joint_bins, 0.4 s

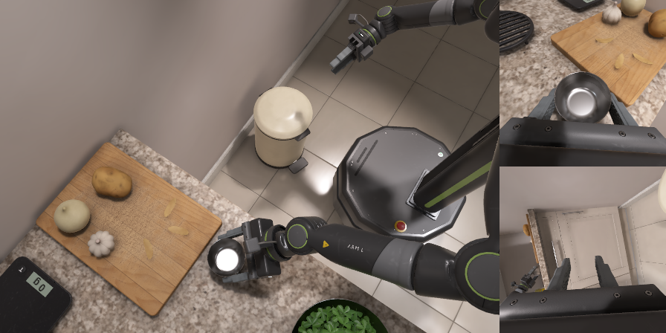R joints 4 -9 50 77 -57 -29, 412 40 770, 31 89 -34, -12 -32 -94, 40. L joints -33 66 89 4 -27 84, 322 719 954, 56 52 -64, 68 -73 0, 78. Torso joints 869. Camera 202 768 1784, 22 -28 -93, -82 -57 -3

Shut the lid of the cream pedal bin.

128 128 128 128 128 128 93 140 118 108 136 136 110 167 128
